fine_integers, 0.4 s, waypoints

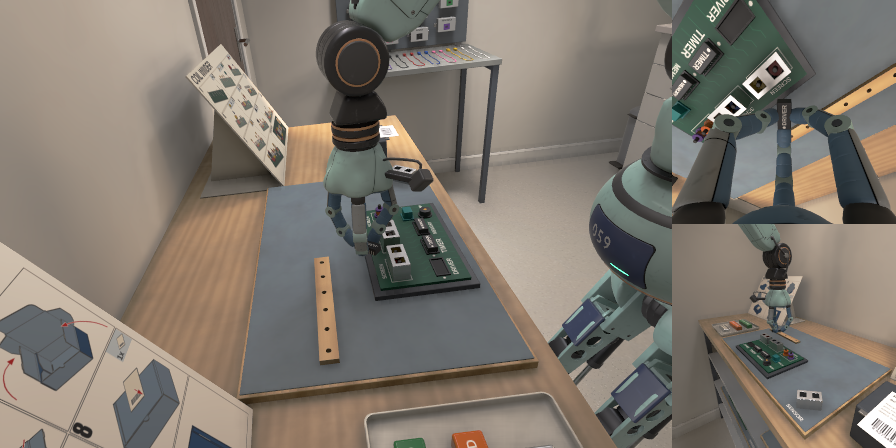R 501 51 77, 1 0 -100, 93 36 1, 15, tips 0 -15 145, 14 8 145, -13 8 145. Base. Camera 546 551 417, -1 -85 -52, -99 7 -9
50094,5100,7702,17777,25870,98,1491,0,-1507,14545,1362,791,14546,-1340,784,14508,0,0,0

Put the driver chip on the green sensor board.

46460,6135,8386,8159,30364,82,49,0,-225,13912,-275,-251,13514,202,-75,13659,6,8,0
